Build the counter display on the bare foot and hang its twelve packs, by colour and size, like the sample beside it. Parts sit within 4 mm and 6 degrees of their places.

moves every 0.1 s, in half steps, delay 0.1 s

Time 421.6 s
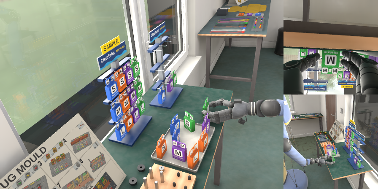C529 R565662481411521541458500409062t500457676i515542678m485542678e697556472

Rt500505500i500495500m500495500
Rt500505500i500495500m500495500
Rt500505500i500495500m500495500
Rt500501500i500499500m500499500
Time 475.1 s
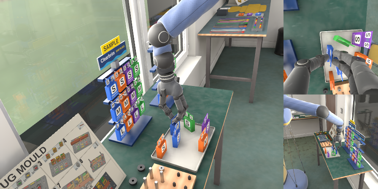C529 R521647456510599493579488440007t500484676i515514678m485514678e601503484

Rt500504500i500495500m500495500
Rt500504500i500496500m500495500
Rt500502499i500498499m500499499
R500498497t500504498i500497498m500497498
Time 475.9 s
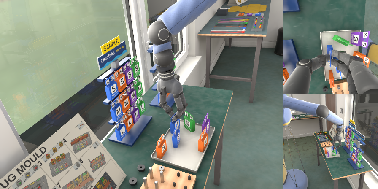C529 R521643456510599493579488440000t500488676i515509678m485510678e602502485

R500410497e507448510
R502422499
R500440497
R500468497
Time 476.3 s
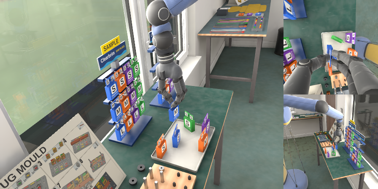C529 R521626456509599493579488440000t500488676i515509678m485509678e605491487

R499488498
hold
hold
R528484514500498500500
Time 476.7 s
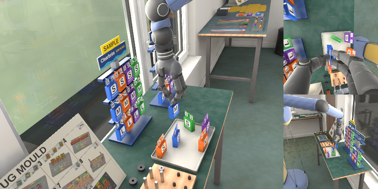C529 R521623456510599492579488440000t500488676i515509678m485509678e605489488

R558474532500494500500
R578476547501492502500
R586488551501492502500e582484527
R587508553500492500500e578494523
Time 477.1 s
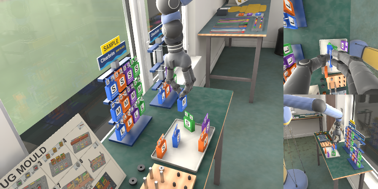C529 R533620464509599494581489443000t500488676i515509678m485509678e617486492

R584526551500492500500e577508518
R576542547500492500500e564518513
R573556543500492500500e559524509
R566566541501490502500e552530507
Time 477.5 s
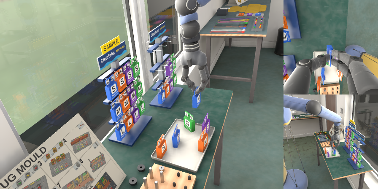C529 R551627476509599494585489448000t500488676i515509678m485509678e633486497

R563572536501492502500e542534504
R542568524501494502500
R524560512
R508546501
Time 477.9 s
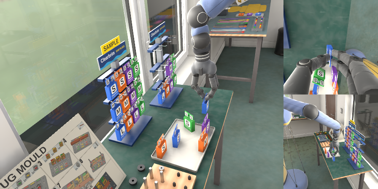C529 R562643483509599494588489453000t500488676i515509678m485509678e642492498

R502530499
hold
R500500497
hold
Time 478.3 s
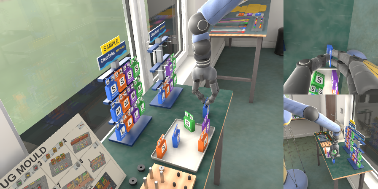C529 R563648483509599494588490453000t500488676i515509678m485509678e641497497

hold
Rt500505498i500496498m500496498
Rt500502499i500499499m500499499
Rt500499500i500501500m500501500
Rt500498500i500502500m500502500
Rt500496500i500503500m500503500
Rt500496500i500504500m500504500
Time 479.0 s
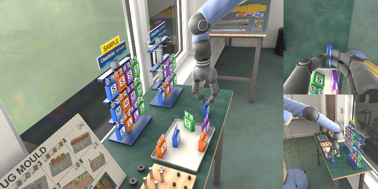C529 R563648483509599494588490453001t500487676i515510678m485511678e641497497

Rt500496500i500506500m500505500
Rm500504500
hold
hold
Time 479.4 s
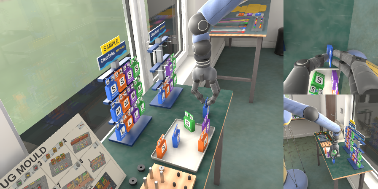C529 R563649483508599494588490453010t500483676i515516678m485515678e641497497

R500492497t500495500i500505500m500505500
R504470495500504503500t500487500i500513500m500513500
R510450493499508508500t500479500i500520500m500521500e550474508
R522462489495518521500t500477500i500523500m500523500e589474510
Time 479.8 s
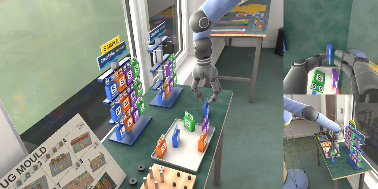C529 R563645483507600494587491451028t500474676i515525678m485524678e643496498

R531484485492528530500m500517500
R537496483490536537500
R537498483489538543500
R536504481490538544500
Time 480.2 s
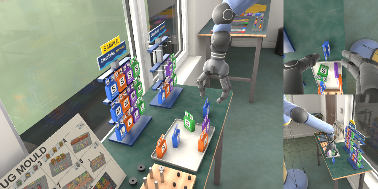C529 R569642480482598490574507433066t500455676i515544678m485544678e668494499

R533506481488540545500
R532512479488542545500
R532518482490542547500e606522465
R527524486490540547500e577530469
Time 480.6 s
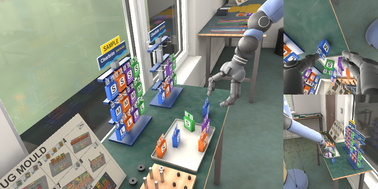C529 R575644476450586493547520414067t500454676i515544678m485544678e699499493

R522526489491538546500e553540474
R517530490492536543500e525554480
R511530492490536541500e504562485
R507532493490536541500e483578487
